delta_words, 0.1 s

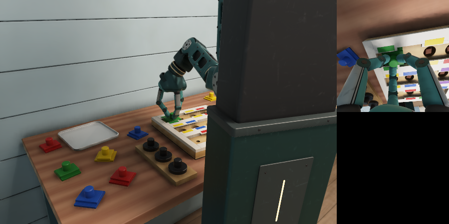R 14 355 869, 0 100 0, 99 0 -15, 19, tips 0 -16 152, 16 9 152, -16 9 152. Base. Camera 411, 0 37 93, 100 0 0

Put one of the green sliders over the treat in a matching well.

R left 11 down 1 near 6 tipaway 0 close 15t500502499i498499499m502499499 B500500500
